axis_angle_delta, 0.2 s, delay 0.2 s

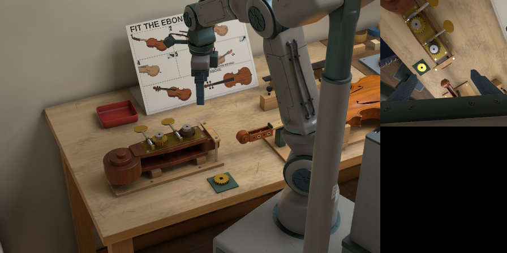R 487 -54 246, 2 -2 -100, 67 -74 3, 110. Base. Camera -615 969 1173, 61 -54 -57, -68 -74 -3

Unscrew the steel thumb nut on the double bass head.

position: 1.7 3.3 -2.6; rotation: 0.04 0.01 -1.00 21.5
base: 0.0 0.0 0.0
